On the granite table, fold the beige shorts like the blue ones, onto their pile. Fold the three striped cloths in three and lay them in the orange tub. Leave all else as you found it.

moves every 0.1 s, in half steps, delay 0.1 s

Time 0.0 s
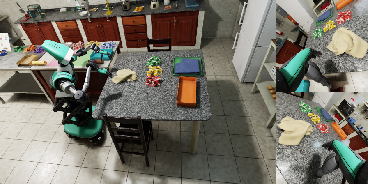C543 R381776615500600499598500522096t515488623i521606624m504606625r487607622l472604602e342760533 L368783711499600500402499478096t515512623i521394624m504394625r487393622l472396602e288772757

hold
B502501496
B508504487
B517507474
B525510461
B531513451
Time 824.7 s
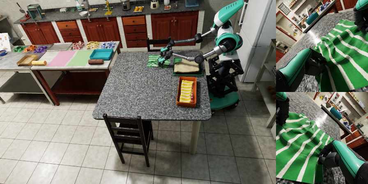C543 R543827769489599502401489512000t516547621i520559625m504555624r488553622l472554609e656783776 L533828718490599504594510468000t518452621i528446625m505447624r487450622l473448609e633784664

R503452503 L501450496t502474485m500509496
R501452503501500498500m501492496l500499500 L501452496498500499500t503473484i492519491r500501500
R501454504t502524486i491483493m501492497r500499500 L499454497
R499454502 L499454497i493520491l500501500
R499454502m500491496l500499500 L499454497i497522490
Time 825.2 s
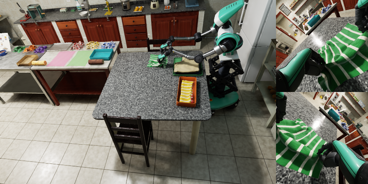C543 R543814769491600501401490513000t517552620i528556625m504554624r488552622l472554609e655780778 L532816717490599503594510468000t515452621i521445626m504447624r487451622l473449609e631781663

R500452500501500498500i493481492 L501452498501500498500t505473484
R500452500499500497500i493481491 L500452500499500497500m501510495r500501500
R501452498t504523485 L502454501
R503454499499500497500i493481491r500499500 L502454501499502497500
R504454499t506523486i499478490 L503452499m500510495
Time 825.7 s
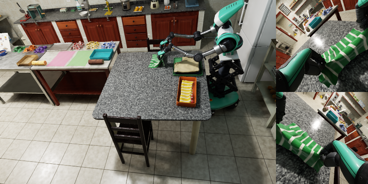C543 R543802769492600501401492513000t513553619i520558625m502556625r488551622l473553609e653776778 L532804716492600502594509467000t516452621i524445626m505446625r487452622l473450609e629777663

R504454499501498498500i499478490 L504452499501500498500
R506454500501500498500 L504454499
R506452500501500498500 L504454499499500497500
R507454498499500497500m502488494 L504454499
R505452498 L507454498499500497500
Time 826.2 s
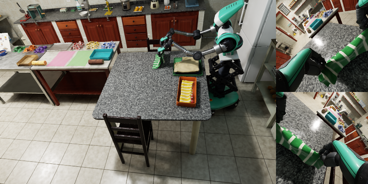C543 R545790769493600501401493513000t515553620i524558626m503556626r488550622l473553609e651772779 L533792716493600502594507467000t516452621i524445626m504447625r487452622l473450609e626773664

R505454498499500497500 L507454498
R507452498501500496500 L506452500499500497500
R509454499501500496500 L506454500499500497500
R510454497499500496500 L507454498499500496500
R510454497 L510454497499500496500
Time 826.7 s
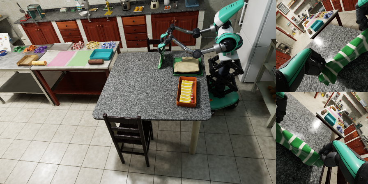C543 R546778769496600501401496513000t515553620i524558626m504557626r488550622l473553609e649766779 L535780716495600501594505467000t516452621i524445626m504446625r487452622l473450609e624767665

R510452497499500496500 L511452498499500496500
R511454498 L511454498499500497500
R513454498499500496500 L511454498497500497500
R514454496 L511454498497500497500
R514456496499500496500 L511454498499500496500
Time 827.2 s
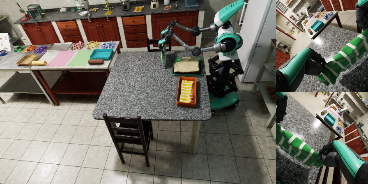C543 R549766768500600500401499513000t515553620i524558626m504557626r488550622l473553609e647760778 L537768715499600500594501467000t516452621i524445626m504446625r487452622l473450609e623761666

R512462496 L511464498
R510472497 L510472497499500497500
R505484498501500498500 L505484498
R502494501
hold
